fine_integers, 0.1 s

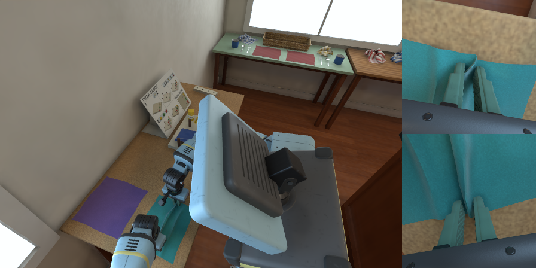R 454 -107 815, -1 -1 -100, 100 -6 0, 14. L 467 104 814, 0 0 -100, 100 -7 0, 13. Base. Camera 212 329 1749, 21 -69 -69, -95 -32 3
45443,-10714,81465,22885,21472,-162,1412,46683,10377,81431,-22978,-21410,-36,1346,0,0,0

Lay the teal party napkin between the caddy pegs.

45432,-10713,81479,22887,21466,-138,1212,46685,10382,81440,-22977,-21410,-36,1095,8,-21,-1
